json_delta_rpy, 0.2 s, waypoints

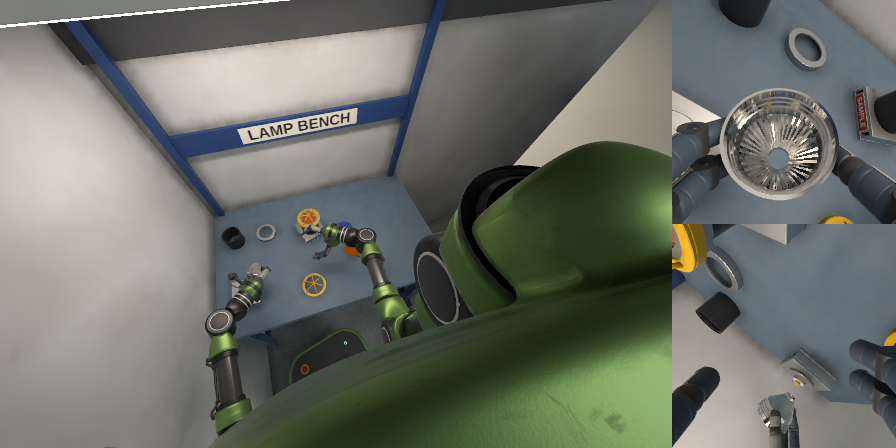R 499 -143 137, 36 71 -61, -76 -15 -63, 91, tips 0 -55 145, 12 53 146, -12 54 146. L 480 79 140, 67 -26 -70, 6 -91 40, 53, tips 0 33 145, 12 -40 146, -12 -34 146. Base. Camera 90 -34 953, 46 -26 -85, -49 -87 0

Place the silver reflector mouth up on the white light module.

{"right": {"position": {"x": 12.5, "y": -18.6, "z": 30.0}, "rotation": {"roll": -23.6, "pitch": -14.4, "yaw": 9.2}, "grip": 0.73, "thumb": {"thumb_x": 0.0, "thumb_y": -0.3, "thumb_z": 0.0}, "index": {"index_x": 0.0, "index_y": 0.4, "index_z": 0.0}, "middle": {"middle_x": 0.0, "middle_y": 0.3, "middle_z": -0.3}}, "left": {"position": {"x": -0.9, "y": 69.5, "z": -10.0}, "rotation": {"roll": 18.5, "pitch": -1.7, "yaw": 6.3}, "grip": 0.30, "thumb": {"thumb_x": 0.0, "thumb_y": -10.9, "thumb_z": -1.9}, "index": {"index_x": 0.0, "index_y": 9.5, "index_z": -0.9}, "middle": {"middle_x": 0.0, "middle_y": 8.4, "middle_z": -1.4}}, "base": {"forward": -0.2, "left": 0.0, "turn_left": 0.0}}
